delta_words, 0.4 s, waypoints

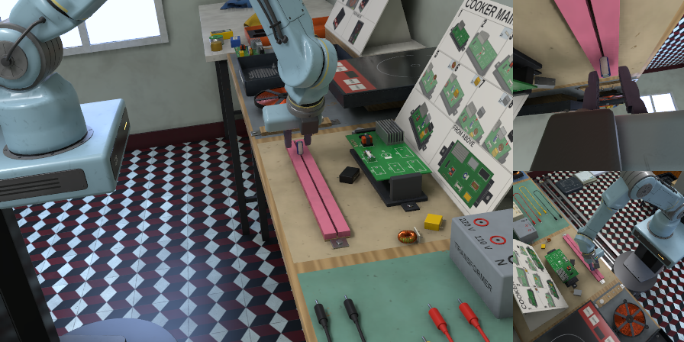R 50 424 965, -5 90 42, -99 0 -11, 27. Camera 469, -5 45 89, 99 10 0

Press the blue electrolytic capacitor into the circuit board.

R left 3 down 13 away 1
